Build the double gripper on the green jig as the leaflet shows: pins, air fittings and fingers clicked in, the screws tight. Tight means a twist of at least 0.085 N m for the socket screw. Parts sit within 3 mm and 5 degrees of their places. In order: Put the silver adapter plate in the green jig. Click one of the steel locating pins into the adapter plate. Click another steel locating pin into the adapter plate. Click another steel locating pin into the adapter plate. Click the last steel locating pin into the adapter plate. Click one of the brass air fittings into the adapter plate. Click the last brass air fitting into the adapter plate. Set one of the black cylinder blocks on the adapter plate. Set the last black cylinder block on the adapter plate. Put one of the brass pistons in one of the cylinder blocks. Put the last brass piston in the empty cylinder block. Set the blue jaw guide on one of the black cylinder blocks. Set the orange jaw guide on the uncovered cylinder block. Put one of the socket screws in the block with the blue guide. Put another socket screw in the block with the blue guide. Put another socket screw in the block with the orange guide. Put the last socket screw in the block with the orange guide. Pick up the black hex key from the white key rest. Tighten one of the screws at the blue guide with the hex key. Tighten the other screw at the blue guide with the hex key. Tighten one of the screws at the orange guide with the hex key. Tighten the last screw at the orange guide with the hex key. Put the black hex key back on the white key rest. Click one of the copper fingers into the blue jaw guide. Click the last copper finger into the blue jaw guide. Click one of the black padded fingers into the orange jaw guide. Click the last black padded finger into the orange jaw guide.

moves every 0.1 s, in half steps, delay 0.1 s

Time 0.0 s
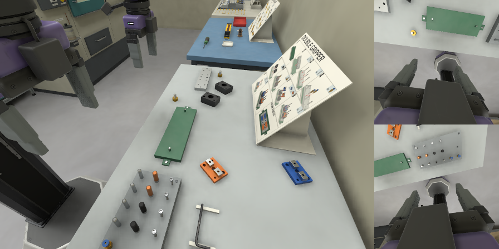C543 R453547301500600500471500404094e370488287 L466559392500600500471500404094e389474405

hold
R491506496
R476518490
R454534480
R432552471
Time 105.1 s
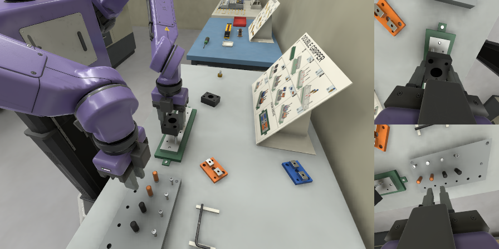C543 R470591302500600500472500404019e405489278 L488598355500600500403500525052e471497423

L500520500
L500528500
L500538500
L500540500
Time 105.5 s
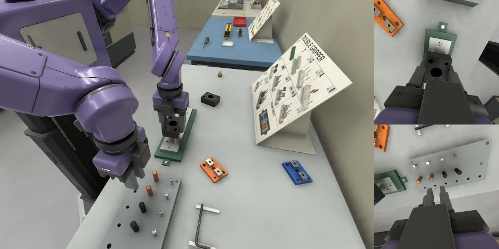C543 R470591302500600500472500404019e405489278 L488602355500600500403500525052e472498421

L500536500
L500526500
hold
L500506500
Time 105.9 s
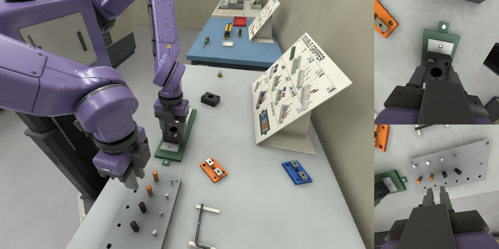C543 R470591302500600500472500404019e405489278 L488609355500600500403500525052e473502419

hold
hold
L500500500500500500518
hold
hold
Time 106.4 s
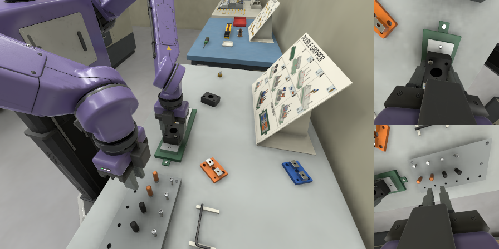C543 R470591302500600500472500404019e405489278 L488609354500600500403500524070e473502419

hold
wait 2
L499480502
L499458502
L503430508500496500500
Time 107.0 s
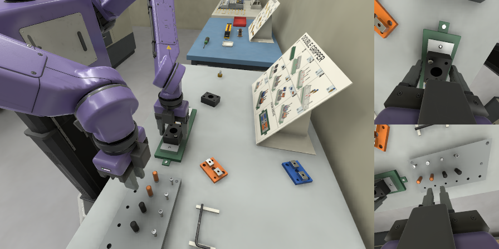C543 R470591302500600500472500404019e405489278 L488608355500600500403500524070e473502419

L509420516500492500503e489460539
L524430538500480500500e493462551
L538454561500468500500
L555478584500454500500
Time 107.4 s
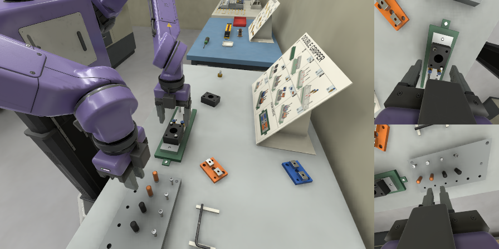C543 R470591302500600500472500404019e405488278 L490596358501600499402501518073e471495425

L563492601499446502500
L566498608501442503500
L568500611502440501500
L568500609502440501500e500492560
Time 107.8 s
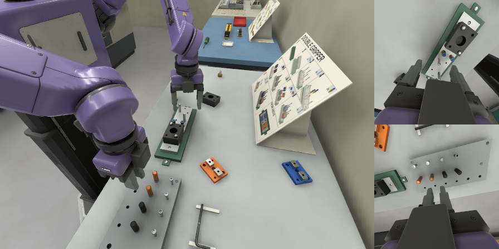C543 R470591302500600500472500404019e405488278 L501594375500600499401500486073e470491436

L570500610502440501500
L570500610500440500500
L569500612500440500500
L568500611500440500500
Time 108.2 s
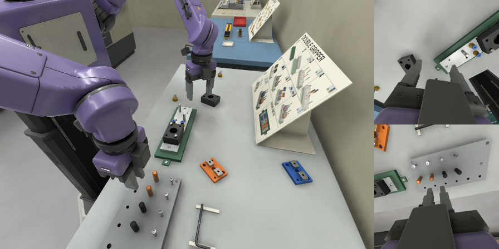C543 R470591302500600500472500404019e405488278 L513594394500600499412500452073e470490446

L567502607502442501500
L559510595503448499500
L550524578503458499500e512518524
L534546555501472498500
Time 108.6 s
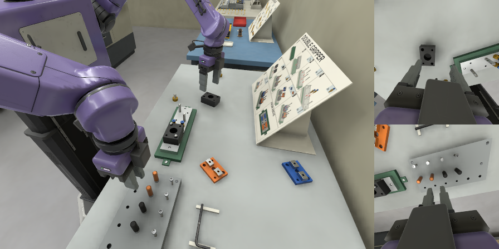C543 R470591302500600500472500404019e405488278 L524595411500600499433499426073e470490453

L520562532500482500500
L509562514
L502548505
L500526500
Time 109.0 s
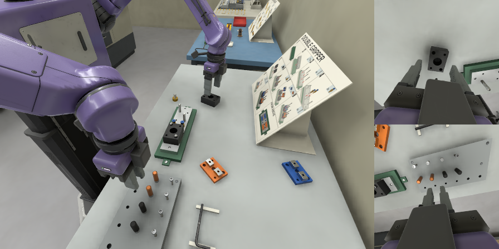C543 R470591302500600500472500404019e405488278 L528604417500600499441499419073e474495454

hold
L500502500
hold
hold
hold
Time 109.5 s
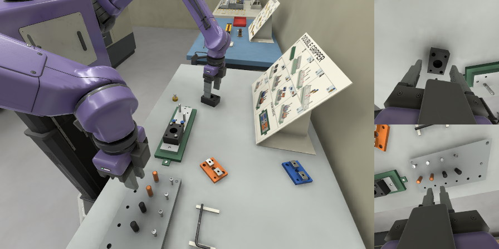C543 R470591302500600500472500404019e405488278 L528607417500600500441500419073e475497453

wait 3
L496512499
L493528495
L493542497
L496548499
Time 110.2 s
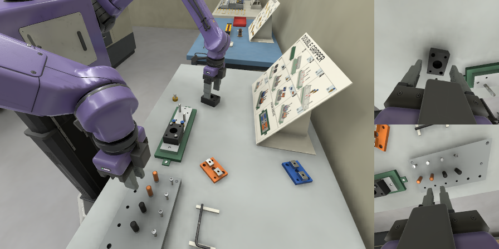C543 R470591302500600500472500404019e405488278 L527609417500600500441500419073e476498453

L498542499
L500532500
L498518499
hold
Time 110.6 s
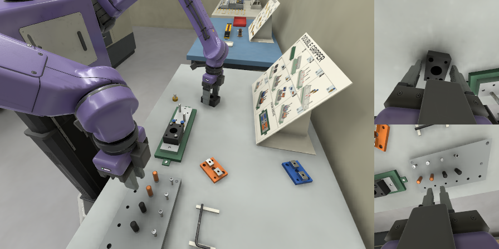C543 R470591302500600500472500404019e405488278 L527616416500600500441500419073e478501451

hold
L500500500500500500460
L500500500502500501460
L500500500500500500460
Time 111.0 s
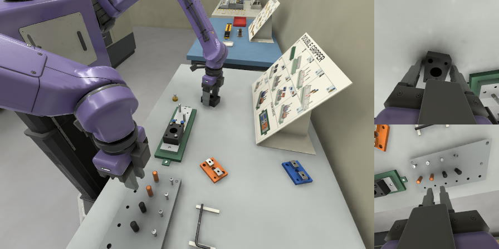C543 R470591302500600500472500404019e405488278 L527617416500600500441500419072e479502450

L500500500500500500490
L499500502500500500490
L499500502500500500490
hold
L500500500
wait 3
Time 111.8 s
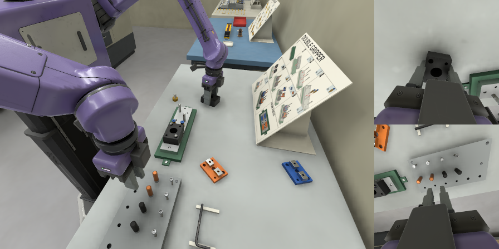C543 R470591302500600500472500404019e405488278 L527617416500600500441500419052e479502450

hold
L500480500
L498460499
L494436493500506500500
L484424485500514500500
L468428466500534500500e471462512
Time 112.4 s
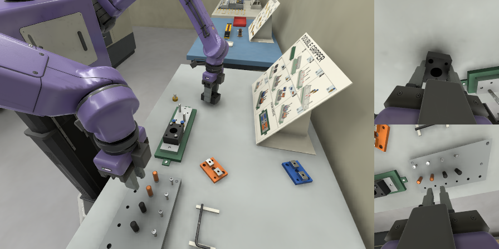C543 R470591302500600500472500404019e405488278 L526612416500600500440500420052e477499451

L452440448502552501500e475468507
L437454432502566501500
L432460423500574500500
L427464419500576500500
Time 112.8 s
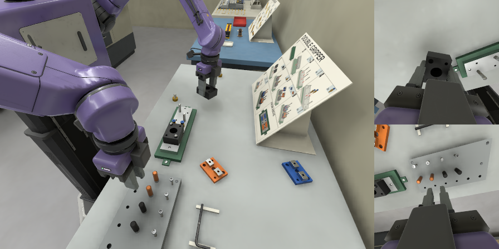C543 R470591302500600500472500404019e405488278 L519601409500600500422500438052e472492453

L425464418500578500500
L424466420500578500500
L428466422499576502500
L433470430499570502500e500498489
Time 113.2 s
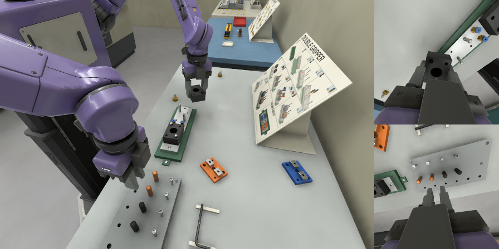C543 R470591302500600500472500404019e405488278 L507595395500600500402501479052e470489450

L443476438499560502500e503502488
L456498454500546500500e508508486
L470518468500532500500
L481532482500518500500
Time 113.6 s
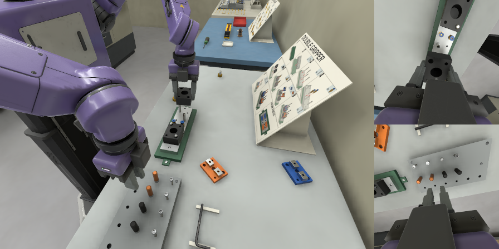C543 R470591302500600500472500404019e405488278 L497591384500600501401500516052e470489447

L490534492
L497524497
hold
L500502500498500499500
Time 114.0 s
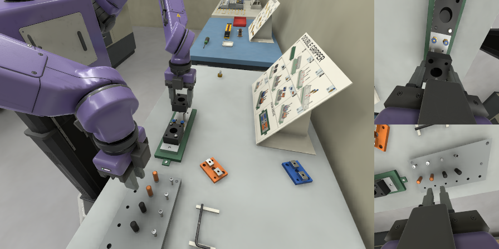C543 R470591302500600500472500404019e405488278 L494597382500600501403500524052e472491444

hold
hold
hold
hold
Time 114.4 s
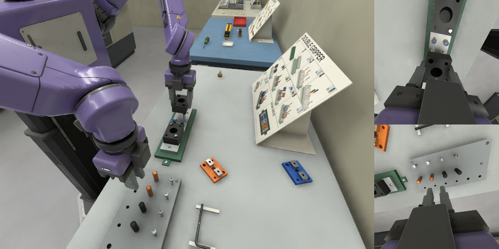C543 R470591302500600500472500404019e405488278 L494598382500600500403500524052e472492444

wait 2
L501502503
L501508503502500501500
L502512501
L500516500
L500522500
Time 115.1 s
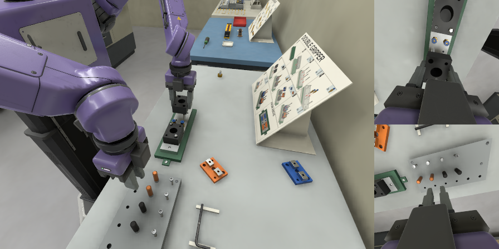C543 R470591302500600500472500404019e405488278 L495599382500600501403500524052e473492444

L499530502
L499536502
L499540502
L499534502
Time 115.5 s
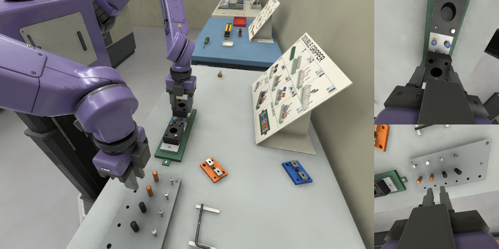C543 R470591302500600500472500404019e405488278 L495604382500600501403500524052e474494442

L500526500
L499514502
hold
hold
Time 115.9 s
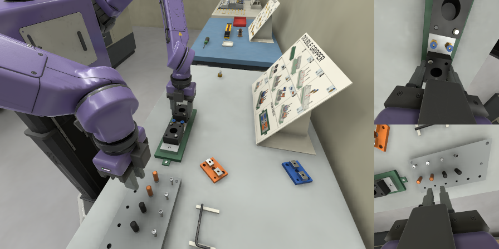C543 R470591302500600500472500404019e405488278 L495609382500600501403499524052e475497440

hold
L499500502500500500518
hold
hold
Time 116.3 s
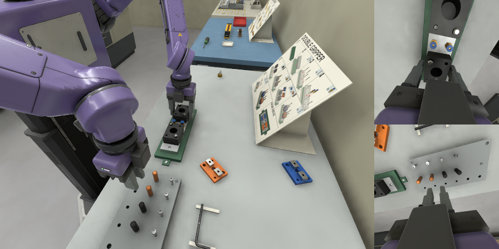C543 R470591302500600500472500404019e405488278 L495609382500600501403500524070e475497440

hold
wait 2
L500478500
L499456502500498500500
L497432512500490500500
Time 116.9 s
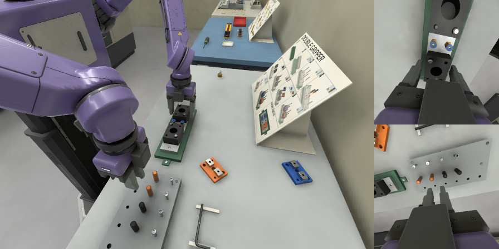C543 R470591302500600500472500404019e405488278 L495607382500600501403500524070e475496440

L493428527500478500462e469458546
L488442551500460500500
L483466575500444500500
L479488591500430500500
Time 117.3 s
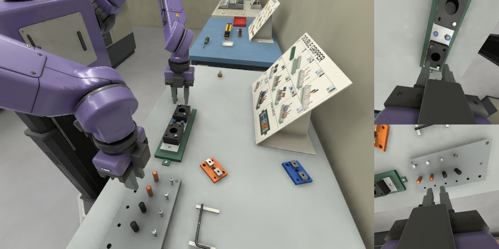C543 R470591302500600500472500404019e405488278 L493596389500600500400500504032e468487449

L478496599500424500500
L474500602501422503500
L474500602501422503500
L476504598502424501500e449470536
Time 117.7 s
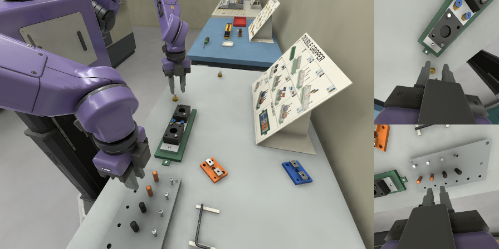C543 R470591302500600500472500404019e405488278 L490596404500600500406500466032e461482454

L480510589500430500500e457476526
L483530571500444500500e481490505
L489548549502462501500e507500483
L493554527502478501500
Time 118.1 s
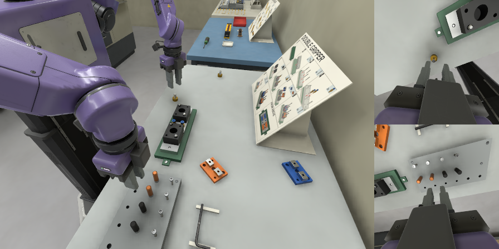C543 R470591302500600500472500404019e405488278 L486598418500600499426500433032e454477460

L497546512
L499528504
hold
hold
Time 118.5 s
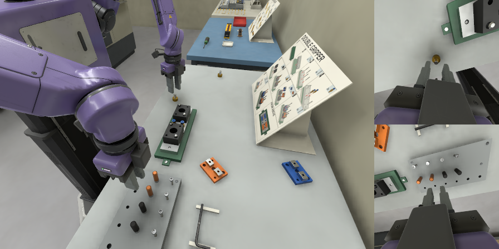C543 R470591302500600500472500404019e405488278 L486606421500600500431500428032e458479455

hold
hold
hold
hold
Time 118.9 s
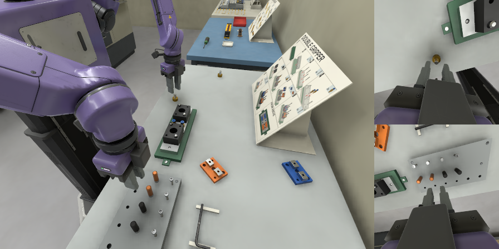C543 R470591302500600500472500404019e405488278 L486606421500600500431500428032e458479455

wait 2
L502516501
L503532499
L503540499
L503534499
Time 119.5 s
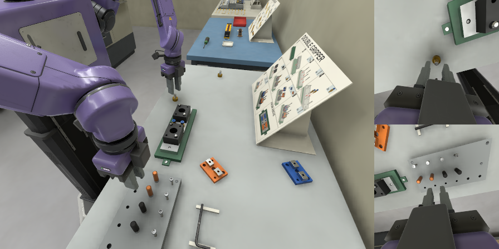C543 R470591302500600500472500404019e405488278 L486609421500600500431500428032e461481452

L500520500
hold
hold
L500500500500500500468
